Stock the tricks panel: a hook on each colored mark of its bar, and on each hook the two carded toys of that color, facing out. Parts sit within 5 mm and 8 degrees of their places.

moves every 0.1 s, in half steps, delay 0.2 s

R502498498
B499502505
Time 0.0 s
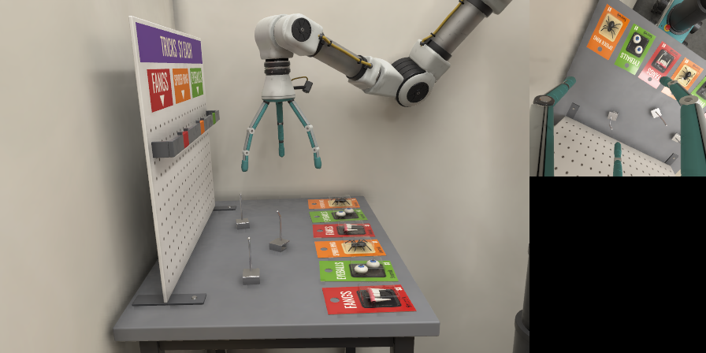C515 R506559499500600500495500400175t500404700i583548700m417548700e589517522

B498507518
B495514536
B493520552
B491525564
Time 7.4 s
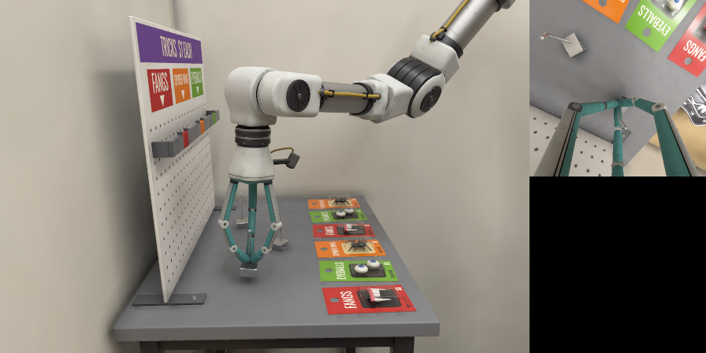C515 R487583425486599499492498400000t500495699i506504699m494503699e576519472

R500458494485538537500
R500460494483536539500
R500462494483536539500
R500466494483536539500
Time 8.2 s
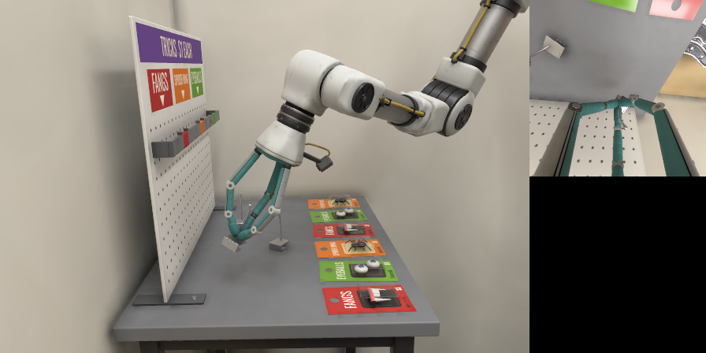C515 R484571424448585495461471412000t500495699i506504699m494503699e595530477

R502472498477530538500
R504474496477530540500
R504474498477528540500
R504474500475528542500
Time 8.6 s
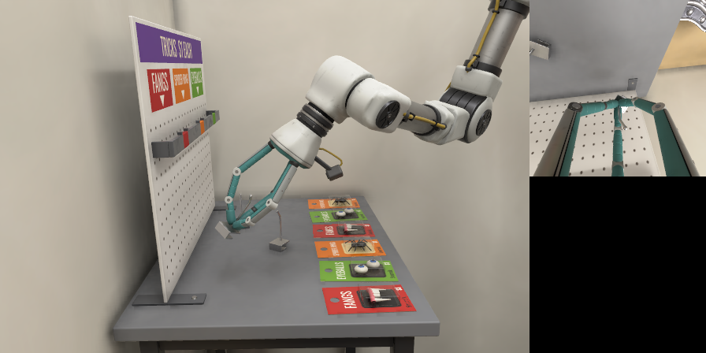C515 R482566424431573496455453424000t500495699i506504699m495503699e605534476

R502472500473526542500
R502472502473524542500
R500468500471524540500
R498464502469522540500
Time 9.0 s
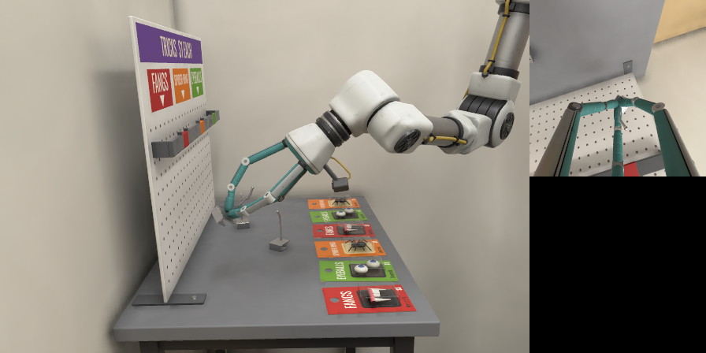C515 R481561424417556498457434439000t500495699i506504699m495503699e616537474

R496460504467522540500
R496456506467520540500
R496452506465518540500
R493446508465516538500
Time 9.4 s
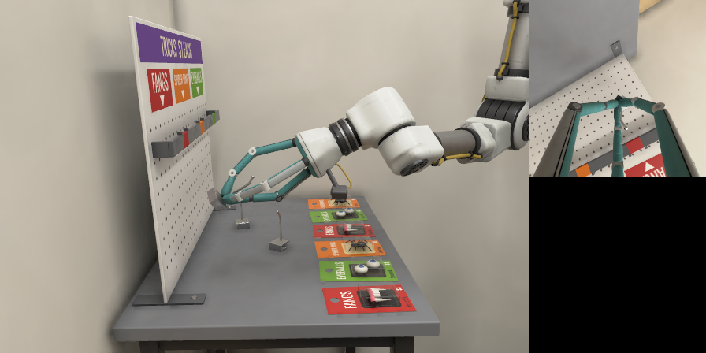C515 R480555425407538500466417456000t500495699i506504699m495503699e624539470

R491442509463516537500
R487436509463514537500m507497497
R485432509461512537500
R483430511461510537500
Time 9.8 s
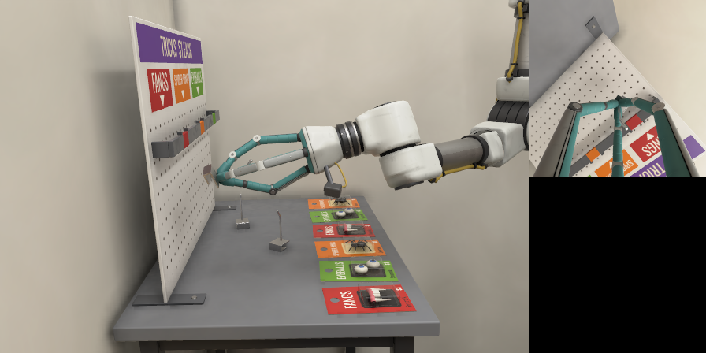C515 R478547427403522503478406473000t500495699i506504699m495503699e627539467

R481428513459510537500
R479432513461508535500
R475440510466506532500
R477454508474502524500
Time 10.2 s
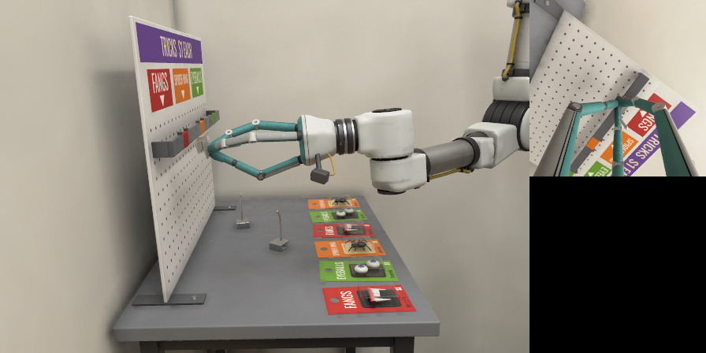C515 R475534429400502507497400497000t500495699i506504699m495504699e624539469

R484470505
hold
R500492500498500504500
R502494498
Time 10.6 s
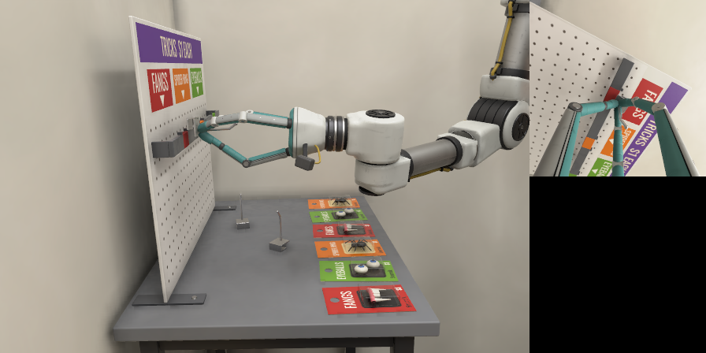C515 R471528430401493508507401508000t500495699i506504699m495504699e619538472

R502496498
hold
R498498498506498500500
R490498499516496499500
R482500499522496500500
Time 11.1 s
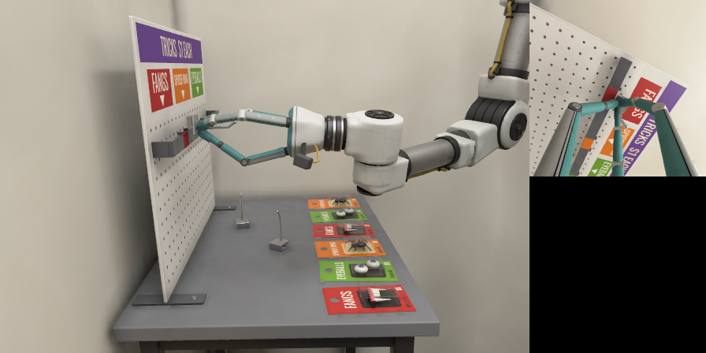C515 R471528430401492508508401508000t500495699i506504699m495504699e618538473

R478500500518496499500
R480502499
R488502499
R494508498
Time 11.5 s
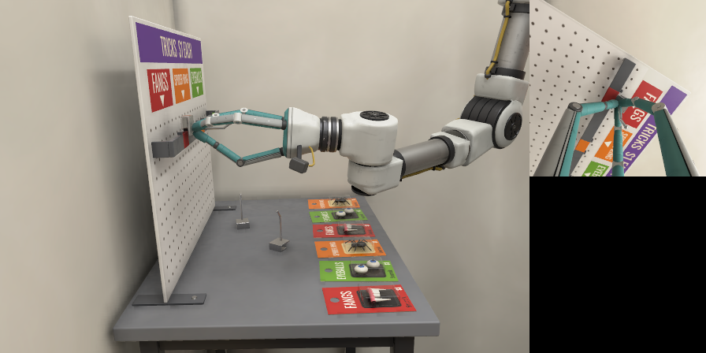C515 R468528430400492506508400499000t500495699i506504699m495504699e615537474

R500514498
R502520498
R502524500
R502524500
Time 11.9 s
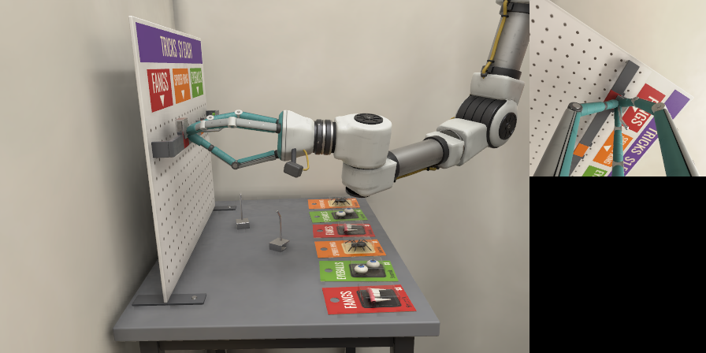C515 R467530430400492505508400499000t500495699i506504699m495504699e614537475

R504518498
R504512498
hold
hold
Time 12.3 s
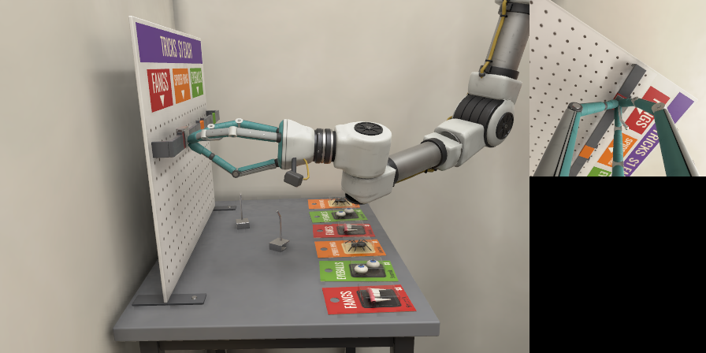C515 R467533430400492505508400499000t500495699i506504699m495504699e614537476

R502498498t500504499i492496497
hold
hold
R504498498t500504499i494497498m505497498
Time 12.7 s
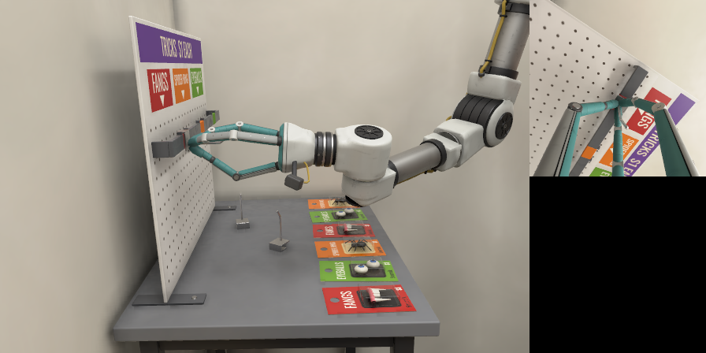C515 R467534430400492505508400498000t500495699i506504699m495504699e613537476

Rt500501499i498499499m502499499
Rt500499500i501500500m499500500
R504496498t500499500i501501500m499501500
R506496498t500498500i502501500m499501500
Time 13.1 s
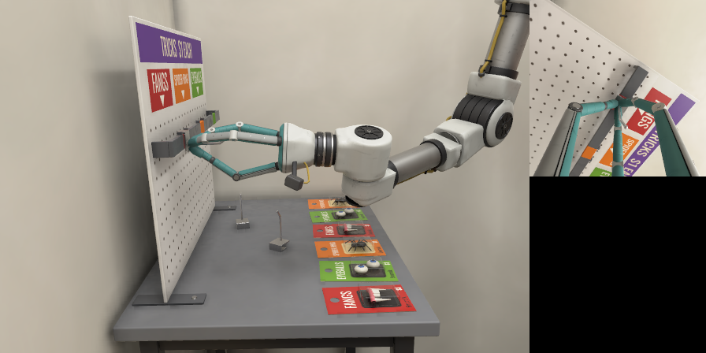C515 R467534430400492505508400498001t500494699i507504699m494504699e614537476

R512496497t500497500i502501500m498501500
R536496497t500494500i504502500m496502500
R567494495t500489500i509505500m491505500
R603494493502500498500i507504500
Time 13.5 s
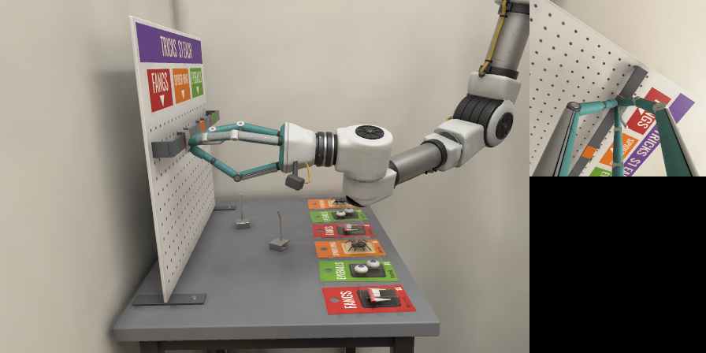C515 R468534430400492505508400498006t500491699i509505699m492505699e615537477

R625498497504500494500
R618518511511498483500m498501500
R592538525518496471500
R563556539525494462500
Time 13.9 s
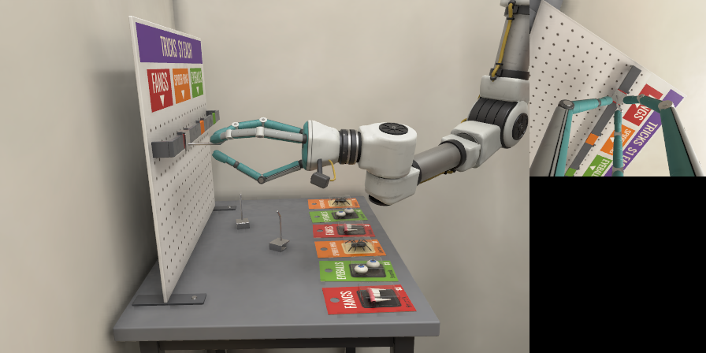C515 R480534429400493505507400498025t500481699i516509699m484509699e625539478

R545564543527494458500
R533564545527492456500
R527560542527490456500e525498520
R523552538527488454500e497496546
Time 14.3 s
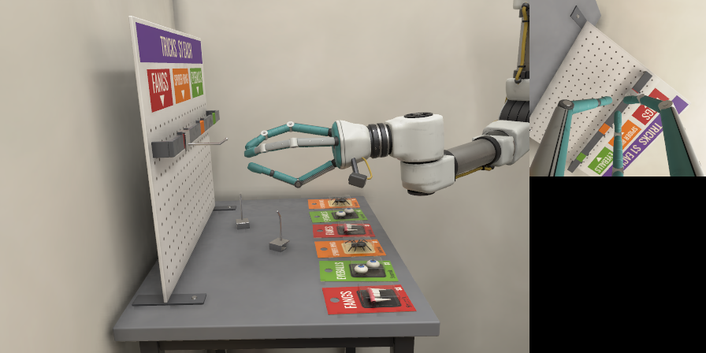C515 R492542434401510503490401487025t500481699i517509699m484510699e641539478

R520546534527486454500e473496566
R518538525526486452500e455494569
R515530521526484452500
R513522517526484452500
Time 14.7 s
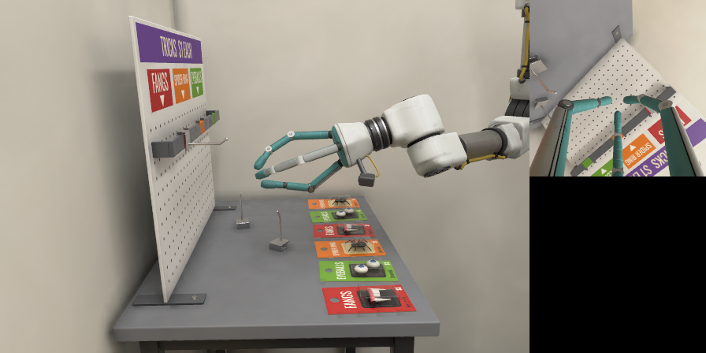C515 R496553442406535500467411470025t500481699i517509699m484510699e641538485

R511516515526482452500
R509512515524482452500
R509508517524480452500
R507508521522480451500
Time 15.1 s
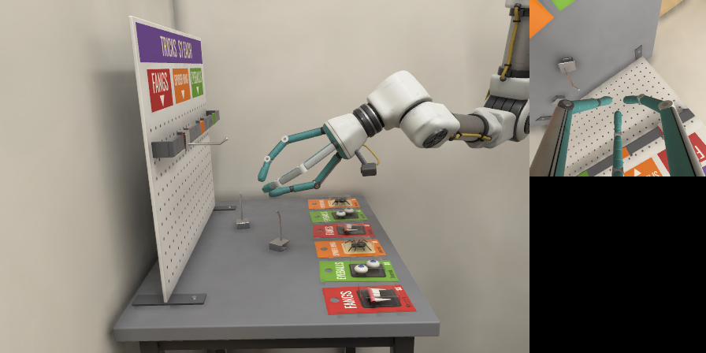C515 R498559445418557499449426456025t500481699i517509699m484510699e631537493

R506508523520478451500
R506510525518478451500
R506512529518478451500
R506514531516478451500
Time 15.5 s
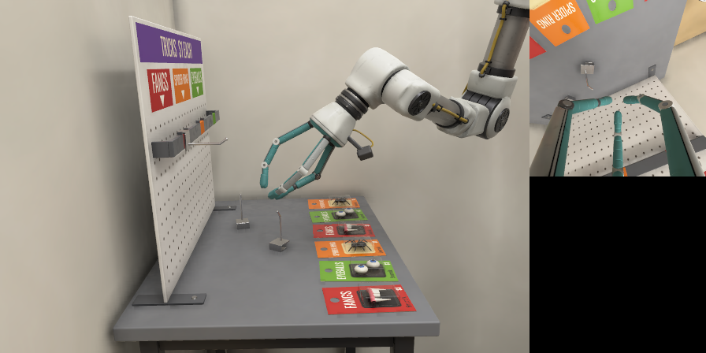C515 R499562448432574499440444444025t500481699i517509699m484510699e621535496

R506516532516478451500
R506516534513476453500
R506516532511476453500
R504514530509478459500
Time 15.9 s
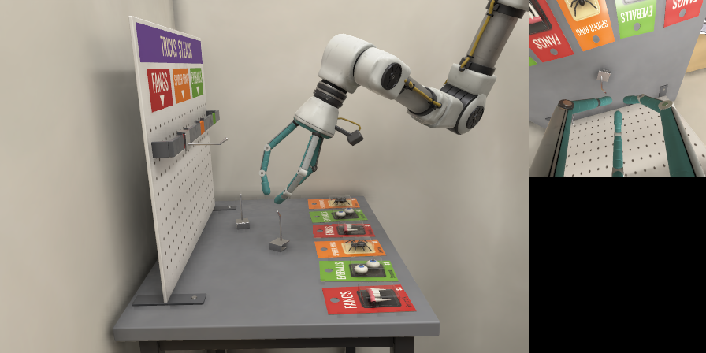C515 R501565452453588499435465432025t500481699i517509699m484510699e608532498

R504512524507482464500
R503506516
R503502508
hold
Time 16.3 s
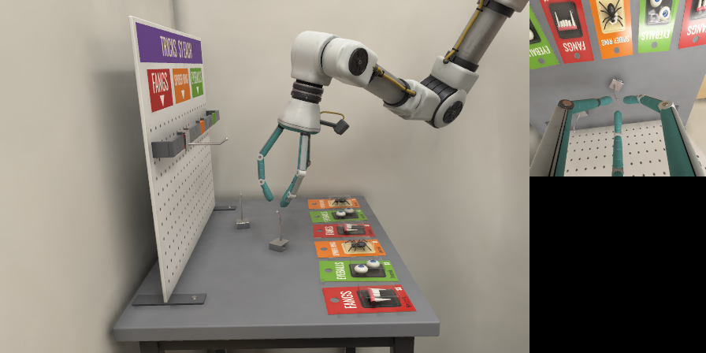C515 R503569458476597500439485422025t500481699i517509699m484510699e596527499

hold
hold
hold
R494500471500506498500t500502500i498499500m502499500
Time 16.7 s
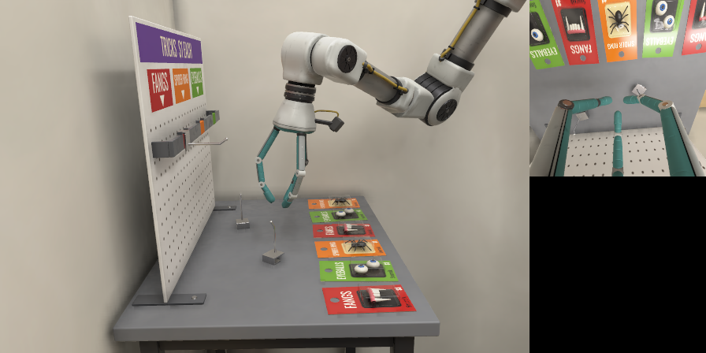C515 R503570459480598501439488421025t500481699i517509699m484510699e595526499

R484502443498512498500i497499499m502498499
R474514412496518494500t500505499i493496498m507496498
R469532399497522490500t500500501i500500501m500499500
R474564420497518480500t500504499i496498499m504498499
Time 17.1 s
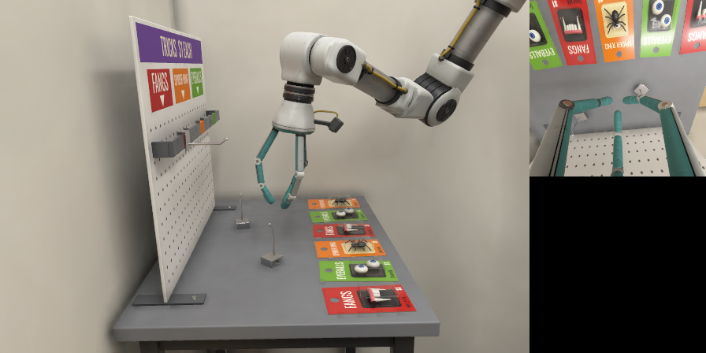C515 R502570454480598501437488424021t500483699i514508699m485508699e592526494

R482592451498510474500t500501500i501501501m499501501
R491598479498504472500t500504499i496498499m503498500
R496584496498502476500t500499501i501501501m499501501
R500554498497500484500
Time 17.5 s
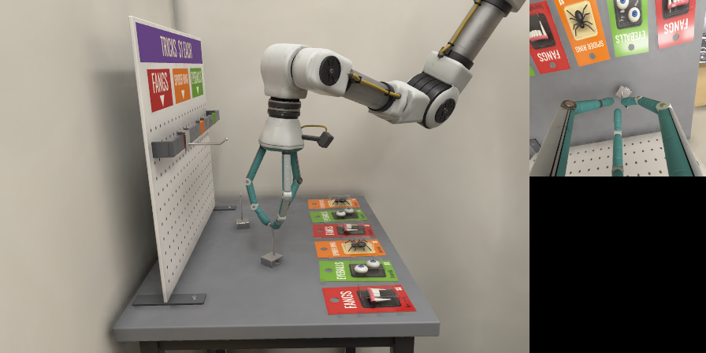C515 R499580443491600501429494429015t500486699i512507699m488507699e585525482

Ri502501501
hold
hold
hold
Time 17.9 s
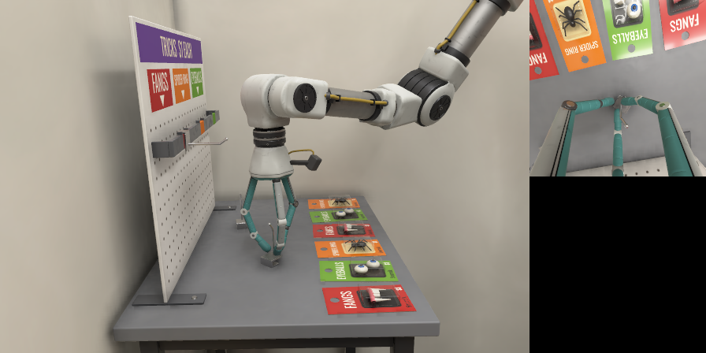C515 R499589442500600500429500430016t500485700i512508699m488507699e582523479

hold
R502474500t500495500i504502500m495502500
R502448500
R504416500500500504500
R506400500502500506500m499501500
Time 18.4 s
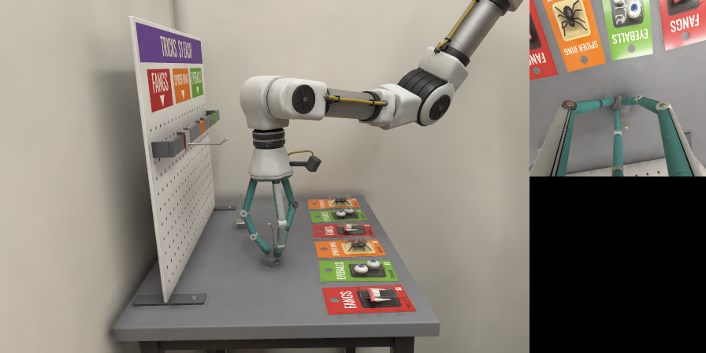C515 R499588442500600500429500429021t500482700i514509700m485508699e582523480

R510410499503500518500
R514430499502500528500
R516454497502500532500
R514468499502500528500
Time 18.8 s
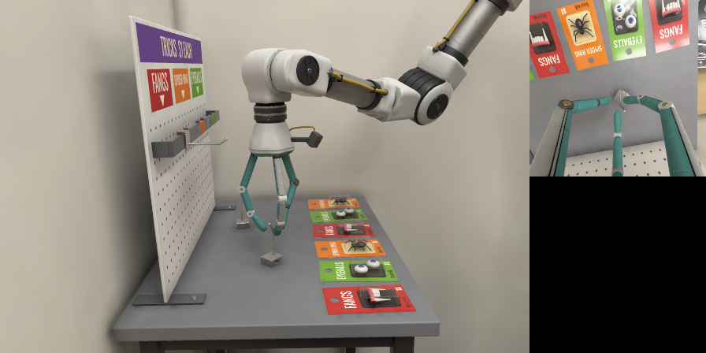C515 R499575443495600500429497429026t500480700i516510700m483510699e584524482

R510480499501500520500
hold
hold
hold
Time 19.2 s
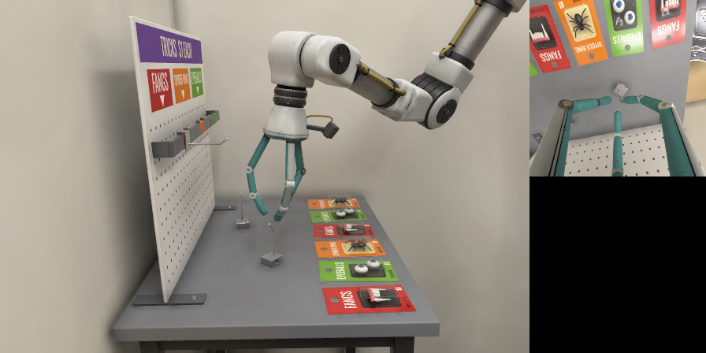C515 R500570443482598501430487429026t500480700i516510700m483510699e589526485

hold
R494520494501500492500t500503500i497498500m502499500
R489546491501500484500t500505500m504498500
R487576489500500476500t500501500i499499500m500500501
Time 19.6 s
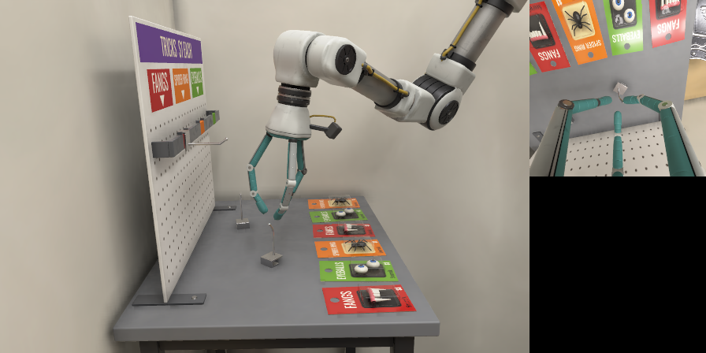C515 R500570443480598500430486430026t500480700i516510700m483510699e590527486

R488594493500500472500t500505498i494496498m506497498
R494590496498500474500t500501500i499499500m502499500
R498574498498500478500
R500544498499500486500
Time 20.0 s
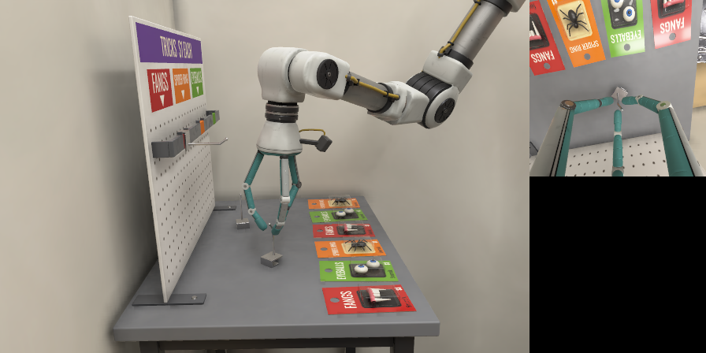C515 R498581441492600501429495429015t500486699i511506699m487507699e584524481

R502522500i501501500
hold
hold
hold
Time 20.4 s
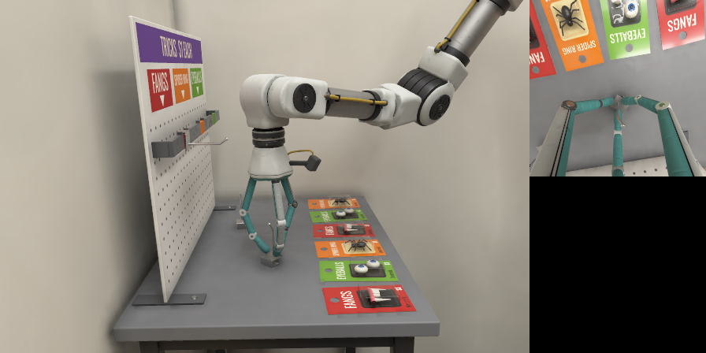C515 R498589441500600500429500429017t500485700i513507699m487507699e582523479

hold
Rt500506500i496498500m504497500
hold
Rt500506500i496498500m504497500
Rt500506500i496498500m504498500
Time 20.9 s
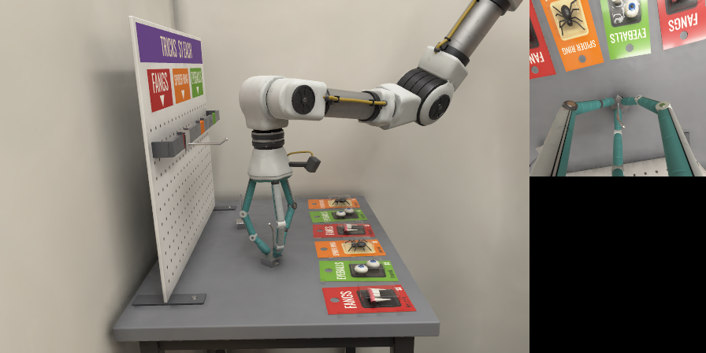C515 R498589441500600500429500429012t500488700i511506699m489506699e582523479

Rt500506500i496498500m504498500
Rt500505500i496498500m504498500
R502488500500502506500t500502499i499499499m502499499
R502472500501506514500t500505497i494496497m507496497
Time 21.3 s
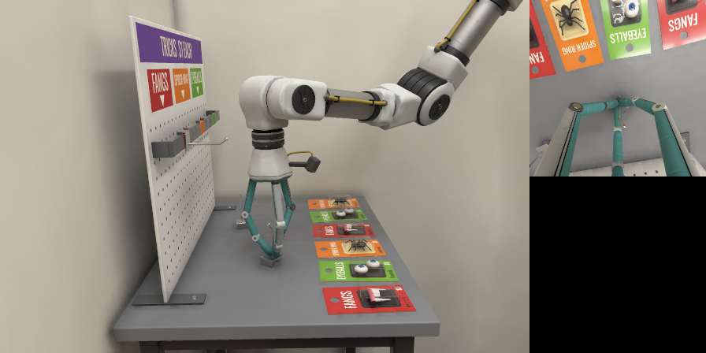C515 R498589441500600500429500429002t500495700i507504700m493504700e582523479

R502458504500510526500t500506497i493495496m508495496
R500448506501516536500i493496497
R497448510499520544500m507496497
R495450510499524546500
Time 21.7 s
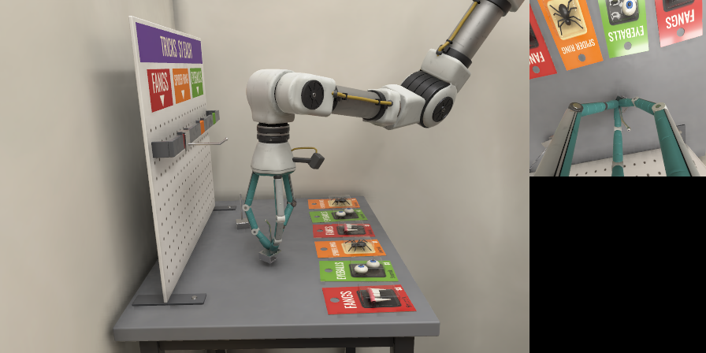C515 R497585442490599501427493432000t500496699i507504699m494503699e586525482

R493454510497524548500
R493458510495524548500
R493462512494524550500
R493464514492524550500
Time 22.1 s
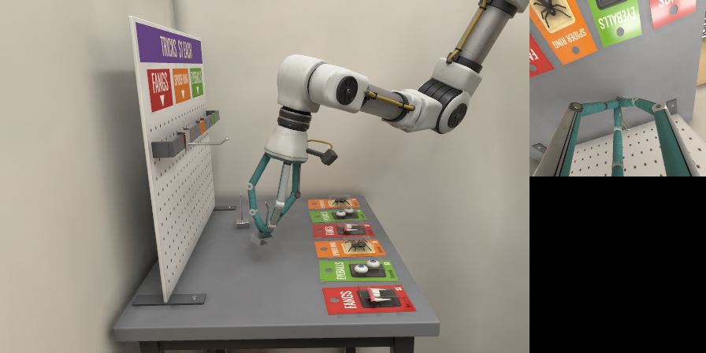C515 R495578443469595502423476441000t500496699i507504699m494503699e594529485

R495466514492524550500
R495466514490522549500
R495470514488522549500
R495470516488520549500
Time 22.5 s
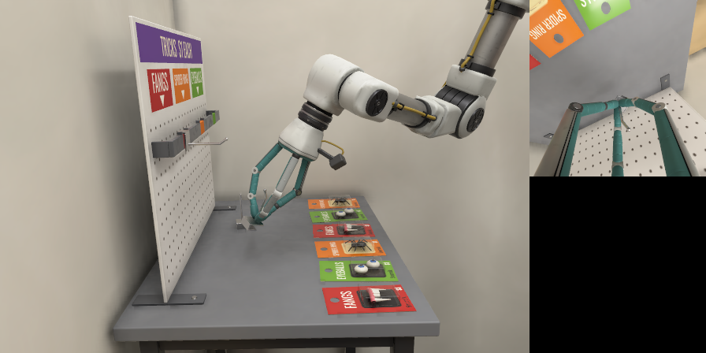C515 R492573446446584503425454452000t500496699i507504699m494503699e605533489

R495474516486520549500
R493474518486518551500
R493472520486518551500
R491468519484516551500
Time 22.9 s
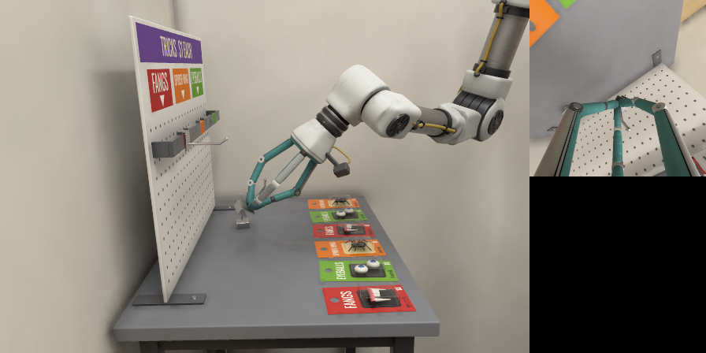C515 R489567449425566506436431466000t500496699i507504699m494503699e619536490

R490462521484514551500
R488456525482512551500t500504499i493497498m508497497e557506492
R486448529480512551500e549506490
R484438533478510551500
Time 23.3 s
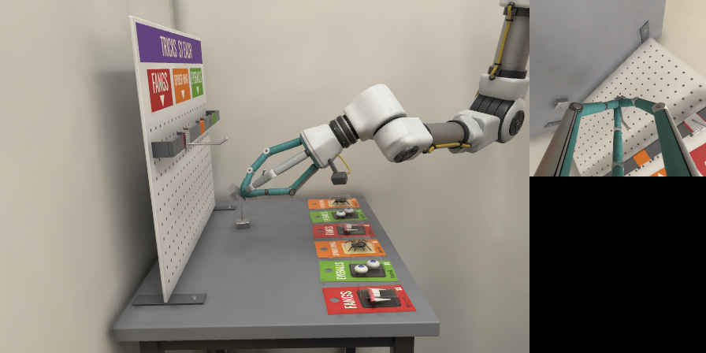C515 R486560453411545508455414477000t500496699i507504699m494503699e630538489

R479428537476508548500
R477416540476506548500
R473406544474504548500e506500500
R471400546474504548500e489496519
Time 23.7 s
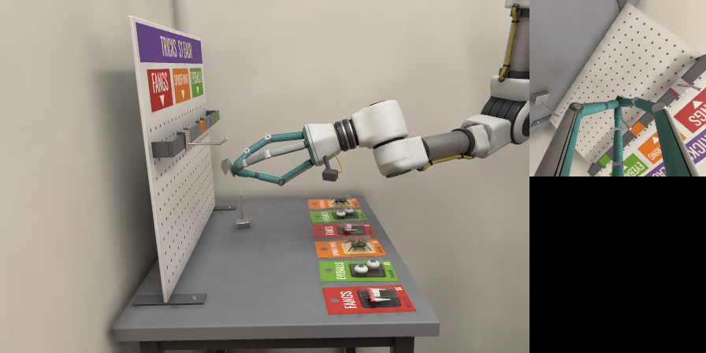C515 R482550458403525509475404489000t500496699i507504699m494504699e634538487

R465404546475502544500
R461414539479500539500
R466436528484498529500i492496497
R477458516
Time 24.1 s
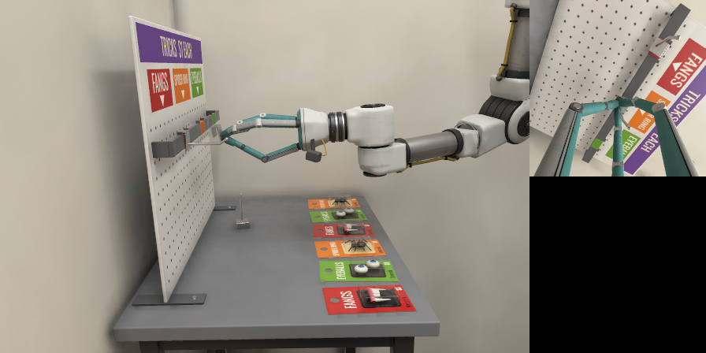C515 R476533465400500509500400504000t500496699i507504699m494504699e632538490

hold
R500490502498500504500
hold
hold
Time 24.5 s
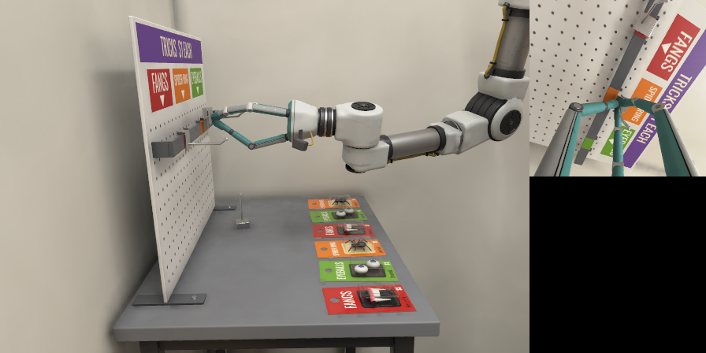C515 R473528468401493508508401508000t500496699i506504699m494504699e629537494

hold
hold
R490500497506496504500
R480502499510494507500
R474502500509492509500
